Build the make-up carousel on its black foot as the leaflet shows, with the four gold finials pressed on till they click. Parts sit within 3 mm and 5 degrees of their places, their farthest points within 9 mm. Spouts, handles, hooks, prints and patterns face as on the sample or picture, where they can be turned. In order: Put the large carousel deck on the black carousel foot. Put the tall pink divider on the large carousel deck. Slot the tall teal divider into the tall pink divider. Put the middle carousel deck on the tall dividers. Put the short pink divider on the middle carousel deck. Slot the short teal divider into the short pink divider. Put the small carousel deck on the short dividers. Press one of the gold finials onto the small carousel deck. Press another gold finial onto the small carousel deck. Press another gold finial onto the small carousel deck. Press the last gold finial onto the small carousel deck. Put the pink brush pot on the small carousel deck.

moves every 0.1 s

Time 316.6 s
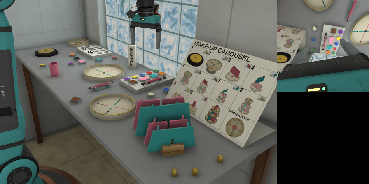C525 R505574522500600500415500553110

R499499500
B501503500
B504510500
B508520500
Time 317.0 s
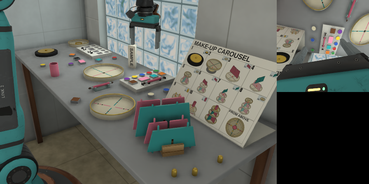C525 R504574524500600500415500553110

B513531499
B516540499
B520549499
B522556500
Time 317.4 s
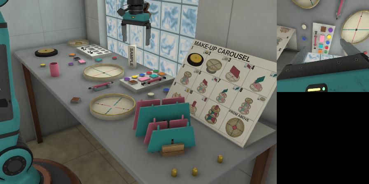C525 R493574538500600500415500553110

B525561499
B526565499
B527567499
B527567499
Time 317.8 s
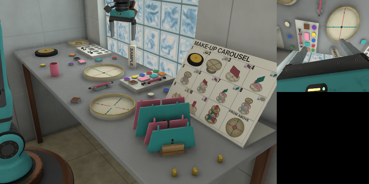C525 R479574558500600500415500553110

B527566499
B525563499
B523558499
B520551500
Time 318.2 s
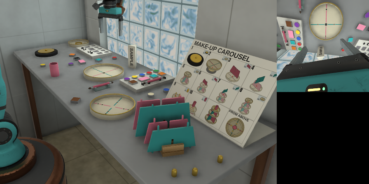C525 R461574582500600500415500553110

B518543500
B514534500
B510525499
B506514500
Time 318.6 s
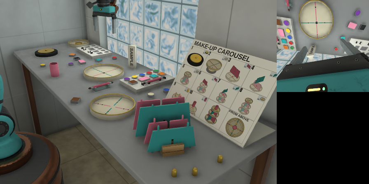C525 R453574594500600500416500554110

hold
hold
hold
hold
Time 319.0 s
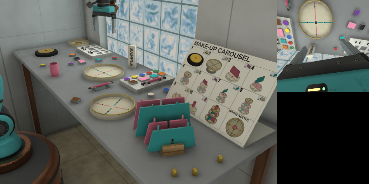C525 R453574594500600500415500553110

hold
R493507498
R486517496500499500500
R475533493500498500500
R467545491500496500460
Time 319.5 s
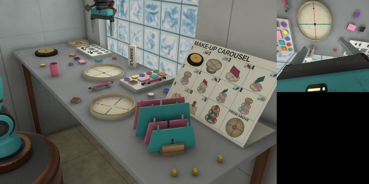C525 R449579593500600500415500553110

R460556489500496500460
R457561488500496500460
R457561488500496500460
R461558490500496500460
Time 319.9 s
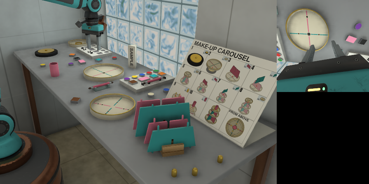C525 R438596590500600500413500549055

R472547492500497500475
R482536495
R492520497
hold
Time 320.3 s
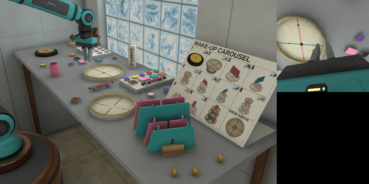C525 R429613587500600499411500546020

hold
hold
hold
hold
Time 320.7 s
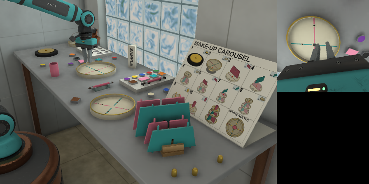C525 R428614587500600499411500546020

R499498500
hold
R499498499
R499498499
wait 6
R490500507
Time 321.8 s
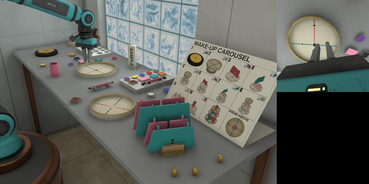C525 R428613587500600499411500546020

R480502515501499500500
R471505523
R469507526
R474512522
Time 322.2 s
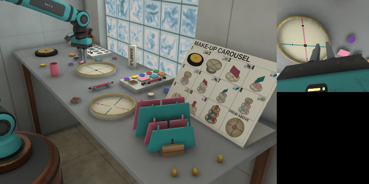C525 R421615593500600500411500545020

R481517515
R489522507
R495524503
R498518500
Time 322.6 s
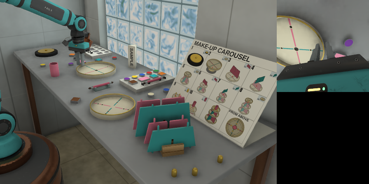C525 R416623597500600500411500545020

hold
hold
hold
R500499500500500499480
hold
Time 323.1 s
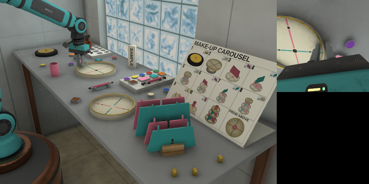C525 R416624597500600500411500545020

hold
hold
hold
hold
R499489499
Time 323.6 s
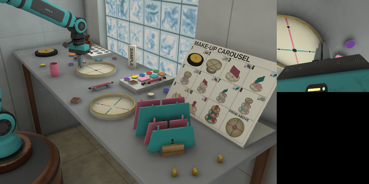C525 R416624597500600500411500545003

R498478500500500500500
R495467502500498500500
R488462507500496499500
R473464518500491499500
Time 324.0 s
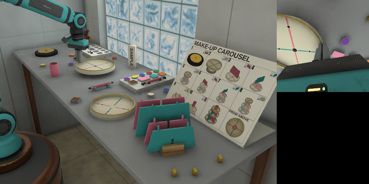C525 R415618598499600501410499545003

R457468529500487499500
R443476537499483499500
R436482541499482499500
R433488542500482499500
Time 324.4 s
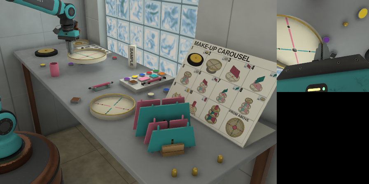C525 R398607609500600500404500528003

R432492542500482500500
R431496542500482500500
R431498542500482500500
R431500542500483500500
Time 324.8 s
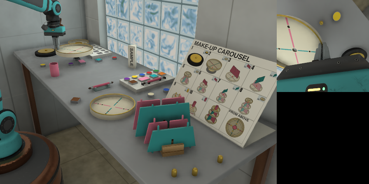C525 R375606623500600500400500507003

R431502542501483500500
R431502542501482500500
R431502542501482500500
R431501541500481500500
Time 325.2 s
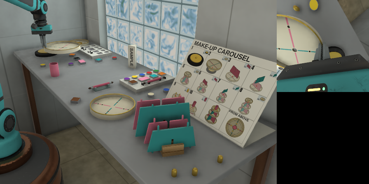C525 R352607637500600500401500486003

R432501541500481500500
R434502539500480500500
R440504536501481500500
R454508528501485500500
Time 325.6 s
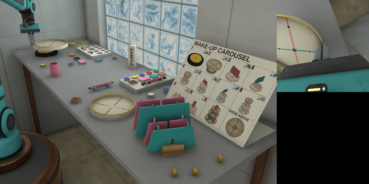C525 R332608649500600499406500466003

R469511518501490500500
R485509509
R494504503
hold
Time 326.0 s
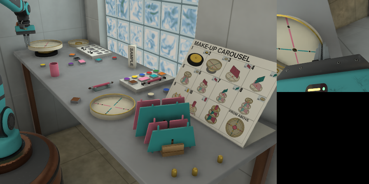C525 R321612655499600499410499455003

hold
hold
R500498499501500498500
hold
R500498499
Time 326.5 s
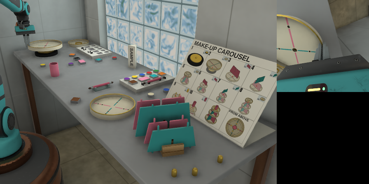C525 R321612655500600500410500456003

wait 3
R501498499
R502498499
hold
hold
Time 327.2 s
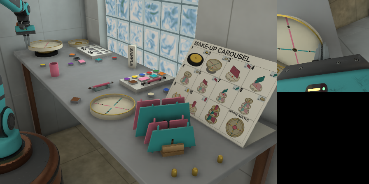C525 R321612655500600500410500456003

hold
R499503500
R499507501
R499509501
R500507501
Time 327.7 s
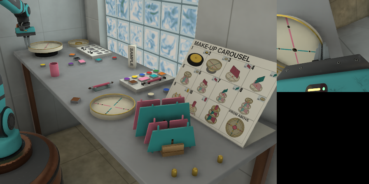C525 R321615656500600500410500456003

R500505499
R500504499
R500503499
R500503499
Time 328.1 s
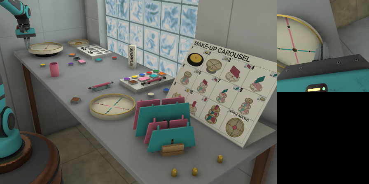C525 R321617656500600500410500456003

R501504499
R501504498
R501502499
hold
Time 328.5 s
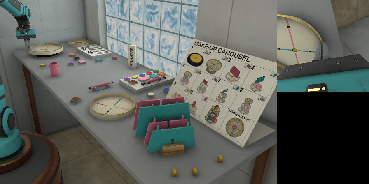C525 R321618656500600500411500455002

hold
R500499499500500501514
hold
hold
hold
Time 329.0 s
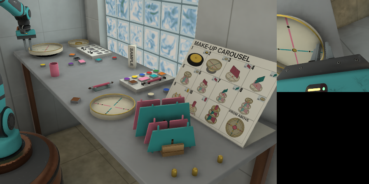C525 R321618656499600500411500455016

R500497499
R500489498
R502480497
R508474490500502500500
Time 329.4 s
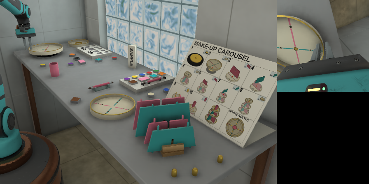C525 R321615655500600500411500455016

R517475480500505500500
R531480464500509500500
R543485451500512500508
R551489442500514500500
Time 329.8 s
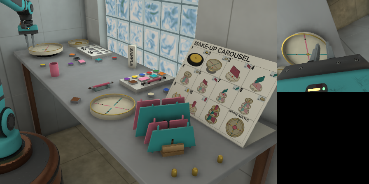C525 R332609644499600500406499465025

R555491438500514500500
R556492437500515499500
R556492437499515499500
R556492437499515499500
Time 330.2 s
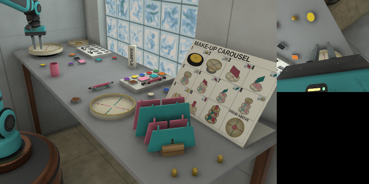C525 R348606626499600501402499480024

R556492437499515500500
R556493436500515499500
R555493436500515499500
R555492437500515499500
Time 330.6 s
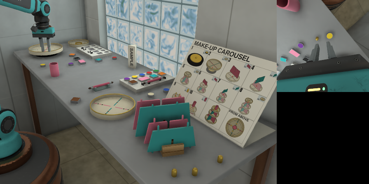C525 R367604605499600501400499497024

R556492437499515499500
R556492437499515499500
R556493437499515499500
R555493438499515499500
